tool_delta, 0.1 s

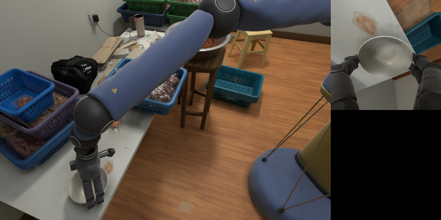R -287 672 261, -24 96 -13, 49 0 -87, 125, tips 0 -77 177, 15 68 178, -15 71 178. Camera 726, -2 74 67, 100 3 0

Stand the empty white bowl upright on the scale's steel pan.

R497500489500500500485t500511501i500493500m500492501
